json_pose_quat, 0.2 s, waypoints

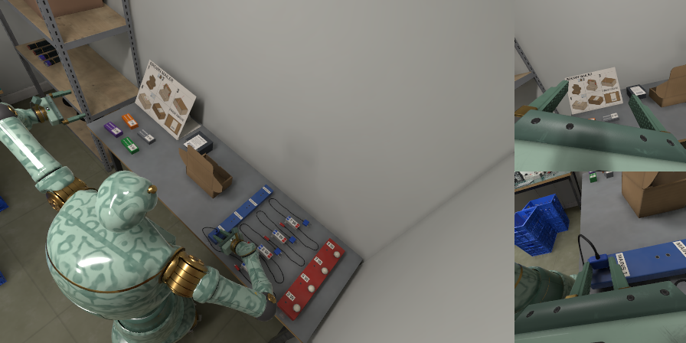R 376 -164 57, 18 85 -50, 98 -20 1, 31. L 391 632 404, 95 -29 -7, -30 -86 -41, 110. Base. Camera -157 -426 1394, 58 18 -80, 49 -85 17
{"right": {"position": [0.376, -0.164, 0.057], "rotation": [0.311, -0.671, -0.549, -0.390], "gripper": 0.031}, "left": {"position": [0.391, 0.632, 0.404], "rotation": [0.042, -0.685, 0.257, -0.681], "gripper": 0.110}, "base": [0.000, 0.000, 0.000]}

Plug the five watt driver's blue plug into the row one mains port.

{"right": {"position": [0.376, -0.164, 0.044], "rotation": [0.308, -0.675, -0.551, -0.383], "gripper": 0.021}, "left": {"position": [0.391, 0.631, 0.404]}}
